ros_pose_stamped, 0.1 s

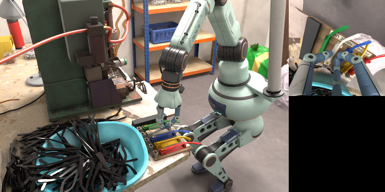R 491 259 45, 13 -1 -99, 1 100 -1, 11, tips 0 -21 146, 8 5 147, -9 5 147. Base. Camera 848 926 593, -34 -80 -49, -92 40 -3
pose: {position: {x: 0.4909, y: 0.2588, z: 0.0447}, orientation: {x: 0.002, y: 0.998, z: -0.003, w: 0.063}}
gripper: {position: 0.0108}
thumb: {thumb_x: 0.0000, thumb_y: -0.0207, thumb_z: 0.1464}
index: {index_x: 0.0081, index_y: 0.0047, index_z: 0.1466}
middle: {middle_x: -0.0088, middle_y: 0.0050, middle_z: 0.1466}
base: {forward: 0.0000, left: 0.0000, turn_left: 0.000}

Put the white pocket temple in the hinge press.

pose: {position: {x: 0.4916, y: 0.2601, z: 0.0426}, orientation: {x: 0.003, y: 0.998, z: 0.000, w: 0.066}}
gripper: {position: 0.0113}
index: {index_x: 0.0082, index_y: 0.0047, index_z: 0.1466}
middle: {middle_x: -0.0084, middle_y: 0.0053, middle_z: 0.1466}
base: {forward: -0.0001, left: 0.0001, turn_left: 0.000}
